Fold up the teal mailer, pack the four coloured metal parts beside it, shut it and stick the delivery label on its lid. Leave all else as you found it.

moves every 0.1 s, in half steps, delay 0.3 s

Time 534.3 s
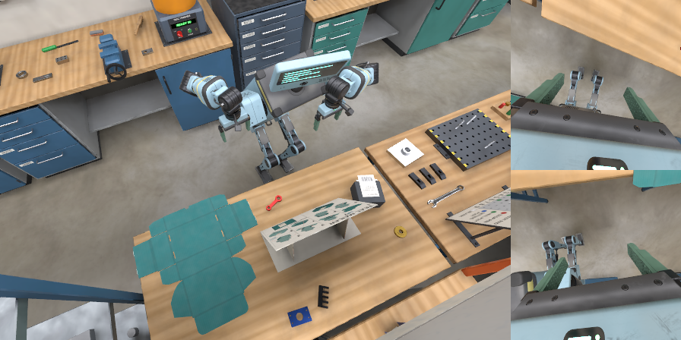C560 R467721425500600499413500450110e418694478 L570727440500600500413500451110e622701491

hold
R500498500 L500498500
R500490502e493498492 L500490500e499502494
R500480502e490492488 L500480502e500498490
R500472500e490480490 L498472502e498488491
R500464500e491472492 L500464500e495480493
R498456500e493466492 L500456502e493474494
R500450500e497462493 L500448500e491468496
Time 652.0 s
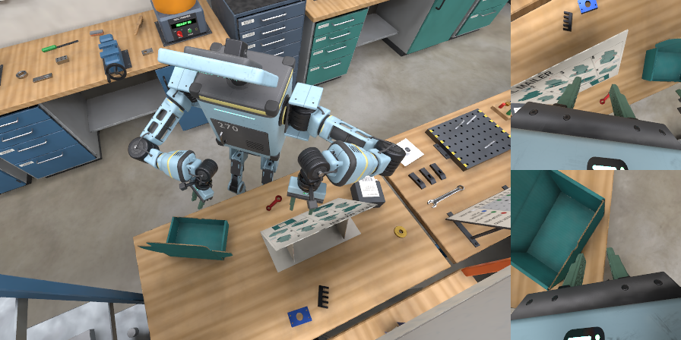C560 R419756356462588472437498578039e370713401 L529699325494596473403501525053e598678361

L605508518506484500500
L605508518506484500500
L603508519506484500505
L605506518506484500500e525516572
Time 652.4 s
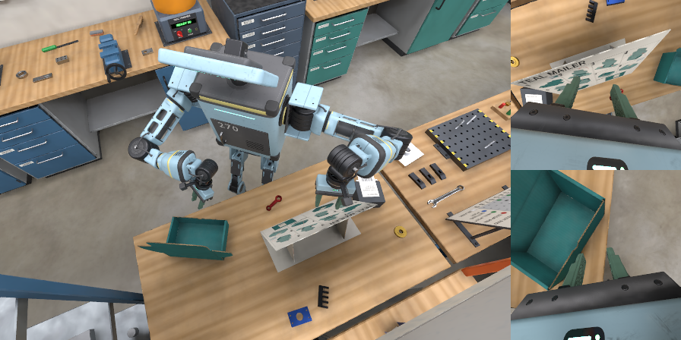C560 R419756356462588472437498578039e370714401 L552700329495597478401498513057e611681378

L603506517506484500500
L605508518508484499500
L605508518508484499504e513496562
L605508518506482498500e508478561
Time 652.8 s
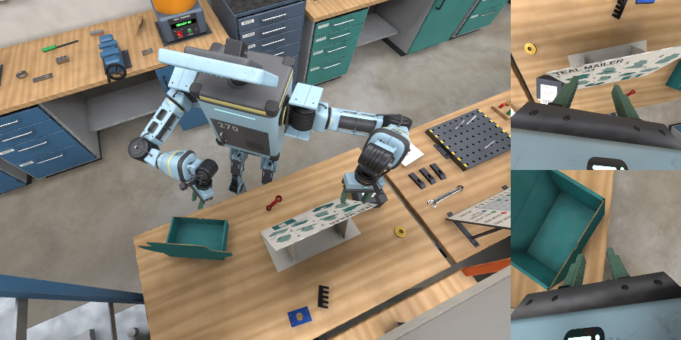C560 R419756356462588472437498578039e370714401 L575702333497598482400498501062e618684396

L606506520506482498503e504462562
L603506519506484500500e500454556
L603504517504484500500e496452546
L597512514506484498500e496466529
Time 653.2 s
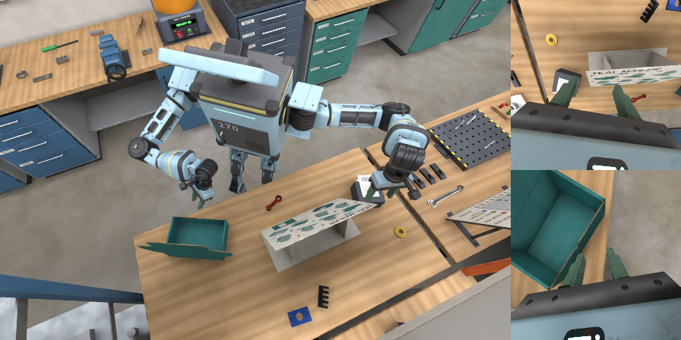C560 R419756355462588472437498578039e370713401 L599704337500599487401498488069e621683409

L590524511506484498503
L577542505504486500500
L561562498504488500500
L546582491504490499500
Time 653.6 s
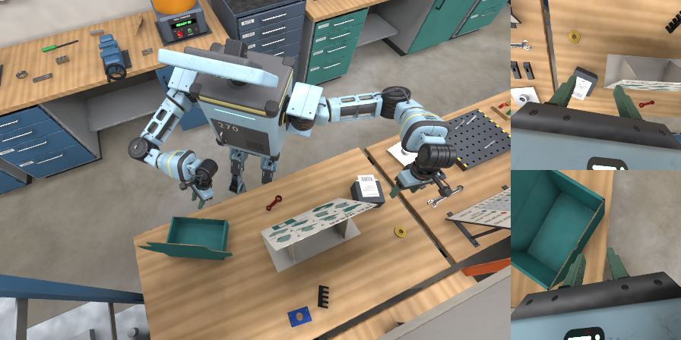C560 R419755356462588472437498578039e370714401 L621706341501600492403499476072e620674419

L536594487502490499503
L531600486502490499500
L531600486502490499500
L531598486502490499500
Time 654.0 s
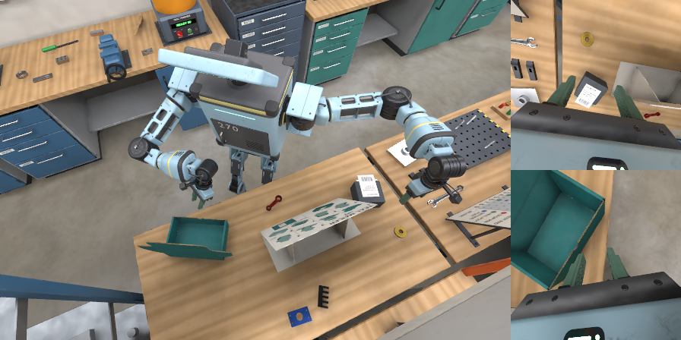C560 R419756356462588472437498578039e370714401 L633721340500600495405499467075e620674419

L530598484503492501503
L532600484503492501500
L533598485502490499500
L531598486502490499500
